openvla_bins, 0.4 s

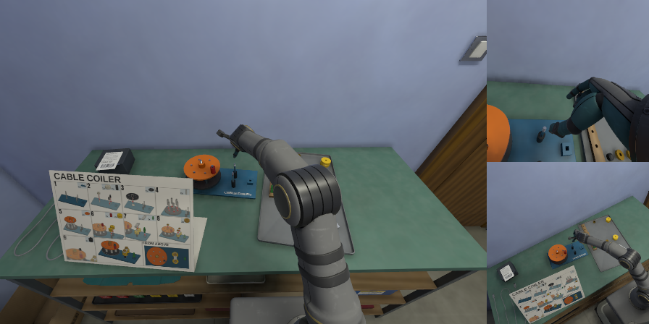R -12 -45 813, -33 50 80, 57 -57 59, 38, tips 13 5 104, 13 74 105, 5 37 62. Base. Camera 675, 0 -74 -68

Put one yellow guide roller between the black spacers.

200 123 147 130 142 148 121 128 128 128 128 128 128 128 128 128 128 128 128
